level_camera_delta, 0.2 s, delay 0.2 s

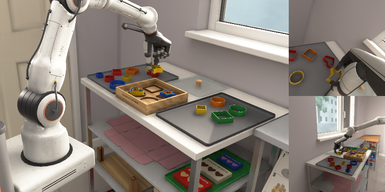R 57 451 1451, 1 100 3, 47 -3 88, 25, tips 22 34 176, 22 97 178, 9 63 92, -14 59 82, -30 58 74. Base. Camera 1391, 1 39 92, 100 -3 0

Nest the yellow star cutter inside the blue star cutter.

R522501405499506501484t500508499i501494499m500500500r499501500l501500500 B500500500
